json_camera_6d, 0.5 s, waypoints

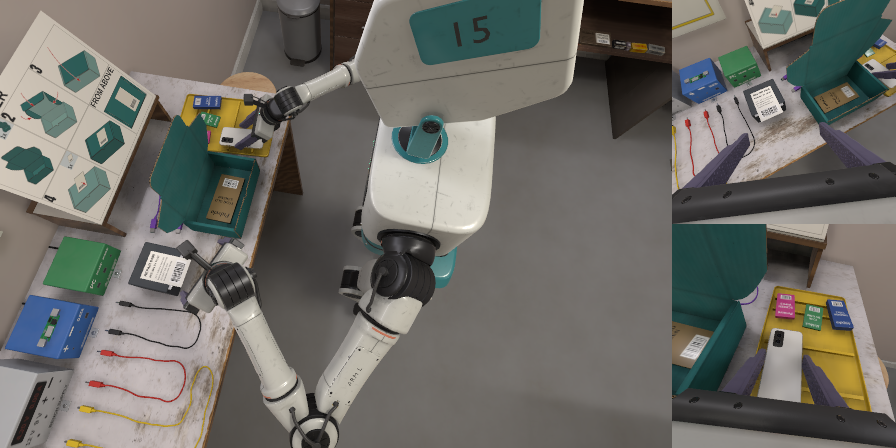R -304 -285 1112, -68 18 71, 9 -94 32, 67. L -300 103 789, -50 0 87, 50 -82 29, 128. Base. Camera 1792, 2 -33 -94
{"right": {"position": [-0.304, -0.285, 1.112], "rotation": [-0.730, -0.286, -0.621, 0.095, -0.942, 0.323], "gripper": 0.067}, "left": {"position": [-0.300, 0.103, 0.789], "rotation": [-0.710, -0.577, -0.403, 0.499, -0.817, 0.290], "gripper": 0.128}, "base": [0.000, 0.000, 0.000]}

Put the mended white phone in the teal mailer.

{"right": {"position": [-0.300, -0.297, 1.077], "rotation": [-0.729, -0.286, -0.622, 0.095, -0.942, 0.322], "gripper": 0.057}, "left": {"position": [-0.300, 0.103, 0.789], "rotation": [-0.709, -0.578, -0.403, 0.501, -0.816, 0.289], "gripper": 0.128}, "base": [0.000, 0.000, 0.000]}
